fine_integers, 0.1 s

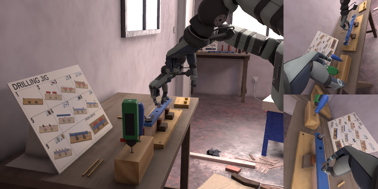R 552 -32 122, -1 0 -100, 73 69 -1, 8, tips 13 24 104, 13 50 106, 6 38 53, -8 36 46. L 415 318 284, 1 0 -100, -86 51 -1, 48, tips 13 2 105, 12 -80 106, 5 -36 62, -9 -34 55. Base. Camera 303 1098 432, 27 -94 -23, -96 -27 0
55219,-3230,12245,-12382,-28818,96,767,1344,2385,10414,1301,5040,10565,557,3784,5304,-845,3649,4648,41499,31847,28405,-15559,27260,-93,4788,1271,212,10454,1247,-8035,10555,548,-3638,6215,-854,-3387,5528,0,0,0

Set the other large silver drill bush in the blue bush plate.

55774,1270,11803,-12178,-28904,106,0,1473,3614,10043,1510,3773,10136,555,3783,5290,-842,3608,4689,41501,31877,28382,-15564,27273,-83,4727,1264,150,10431,1240,-7984,10545,546,-3637,6223,-853,-3387,5537,-1,-2,-4
